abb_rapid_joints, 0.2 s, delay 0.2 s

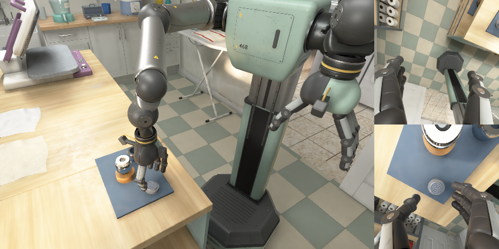R joints 97 2 -118 60 -69 20 -52, 628 -38 72, -1 -1 -100, -93 -37 1, 65, tips 0 -44 145, 23 39 147, 0 39 147, -23 40 147. L joints -27 137 38 113 -72 37 -124, 471 309 323, 0 0 -100, 0 -100 0, 126, tips 0 76 145, 23 -74 147, 0 -74 147, -23 -74 147. Torso joints 827. Base. Camera 911 363 619, -60 -54 -59, -67 74 1
T_ROB_R: MoveAbsJ [96.7,1.7,-118.2,59.7,-69.1,19.7,-52.0], vmax, fine, tool0;
T_ROB_R: g_MoveTo 65.0;
T_ROB_R: Set_thumb [0.0,-43.7,145.3];
T_ROB_R: Set_index [23.0,38.8,147.0];
T_ROB_R: Set_middle [0.0,39.0,146.8];
T_ROB_R: Set_ring [-23.0,39.5,147.0];
T_ROB_L: MoveAbsJ [-26.8,137.1,37.8,113.3,-72.1,37.2,-124.2], vmax, fine, tool0;
T_ROB_L: g_MoveTo 126.1;
T_ROB_L: Set_thumb [0.0,75.7,144.9];
T_ROB_L: Set_index [23.0,-74.1,146.5];
T_ROB_L: Set_middle [0.0,-74.1,146.5];
T_ROB_L: Set_ring [-23.0,-74.1,146.5];
Set_torso [826.7];
Set_base [0.0,0.0,0.0];

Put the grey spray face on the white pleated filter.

T_ROB_R: MoveAbsJ [95.6,1.4,-118.4,59.3,-68.3,19.1,-51.9], vmax, fine, tool0;
T_ROB_R: g_MoveTo 62.9;
T_ROB_R: Set_thumb [0.0,-42.2,144.9];
T_ROB_R: Set_index [23.0,37.3,146.2];
T_ROB_R: Set_middle [0.0,37.3,146.3];
T_ROB_R: Set_ring [-23.0,37.2,146.8];
Set_base [-0.2,-0.1,0.0];
